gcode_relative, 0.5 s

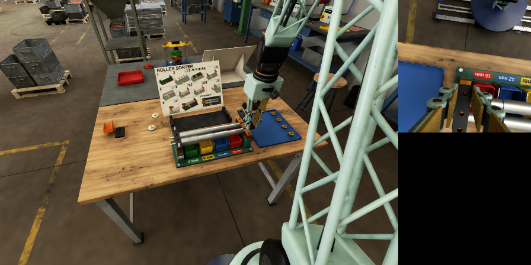R 594 -214 180, 0 0 -100, 0 100 0, 27. Base. Head -15 45. Camera 58 189 738, 68 -18 -71, -26 -97 0

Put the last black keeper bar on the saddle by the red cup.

G91 G1 X-0.7 Y0.3 Z-5.0 A0.0 B0.0 C0.0 S18.4
